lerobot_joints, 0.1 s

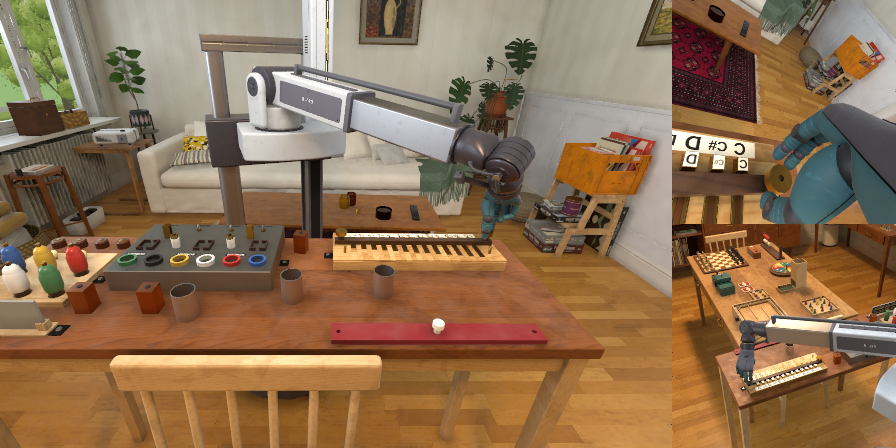R joints -25 83 258 35 -92 -106, 649 391 69, 1 0 -100, -64 77 0, 33, tips 15 23 122, 24 72 123, 6 71 123, -9 32 78, -18 32 70. Torso joints 706. Base. Camera 1192 -207 426, -84 31 -44, 34 94 2
{"j1.pos": -25.4, "j2.pos": 83.3, "j3.pos": 258.0, "j4.pos": 35.2, "j5.pos": -92.4, "j6.pos": -106.4, "grip.pos": 35, "thumb_x.pos": 15.1, "thumb_y.pos": 23.1, "thumb_z.pos": 122.0, "index_x.pos": 23.9, "index_y.pos": 71.7, "index_z.pos": 123.0, "middle_x.pos": 6.5, "middle_y.pos": 70.6, "middle_z.pos": 123.3, "ring_x.pos": -8.8, "ring_y.pos": 31.6, "ring_z.pos": 78.3, "little_x.pos": -17.9, "little_y.pos": 32.0, "little_z.pos": 69.8, "t1.pos": 705.7, "forward.pos": 0.0, "left.pos": 0.0, "turn_left.pos": 0.0}

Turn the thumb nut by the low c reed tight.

{"j1.pos": -26.4, "j2.pos": 83.5, "j3.pos": 286.3, "j4.pos": 32.3, "j5.pos": -101.0, "j6.pos": -118.1, "grip.pos": 25, "thumb_x.pos": 15.1, "thumb_y.pos": 27.5, "thumb_z.pos": 122.0, "index_x.pos": 23.9, "index_y.pos": 67.3, "index_z.pos": 123.0, "middle_x.pos": 6.5, "middle_y.pos": 64.5, "middle_z.pos": 123.3, "ring_x.pos": -8.8, "ring_y.pos": 31.4, "ring_z.pos": 77.6, "little_x.pos": -17.6, "little_y.pos": 32.3, "little_z.pos": 70.6, "t1.pos": 705.7, "forward.pos": 0.0, "left.pos": 0.0, "turn_left.pos": 0.0}
